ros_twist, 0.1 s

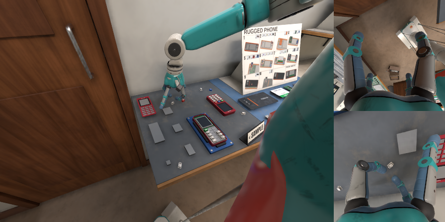R 426 -391 830, 0 0 -100, 99 15 0, 20, tips 0 -16 111, 90 0 114, 0 17 111, -97 0 108. L 452 200 1199, 0 0 -100, 0 -100 0, 126, tips 0 73 123, 73 0 123, 0 -73 123, -73 0 123. Base. Head -45 43. Camera 135 -59 1162, 52 -52 -68, -71 -71 0

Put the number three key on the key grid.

right_twist: {linear: {x: 0.002, y: -0.004, z: -0.006}, angular: {x: 0.00, y: 0.00, z: 0.00}}
right_gripper: {position: 0.018}
right_thumb: {thumb_x: 0.000, thumb_y: 0.020, thumb_z: 0.000}
right_index: {index_x: 0.012, index_y: 0.000, index_z: -0.009}
right_middle: {middle_x: 0.000, middle_y: -0.021, middle_z: 0.000}
right_ring: {ring_x: 0.000, ring_y: 0.000, ring_z: 0.000}
left_twist: {linear: {x: 0.000, y: 0.000, z: 0.000}, angular: {x: 0.00, y: 0.00, z: 0.00}}
left_gripper: {position: 0.126}
left_thumb: {thumb_x: 0.000, thumb_y: 0.000, thumb_z: 0.000}
left_index: {index_x: 0.000, index_y: 0.000, index_z: 0.000}
left_middle: {middle_x: 0.000, middle_y: 0.000, middle_z: 0.000}
left_ring: {ring_x: 0.000, ring_y: 0.000, ring_z: 0.000}
cmd_vel: {linear: {x: 0.000, y: 0.000}, angular: {z: 0.00}}
head: {pan: 0.00, tilt: 0.00}
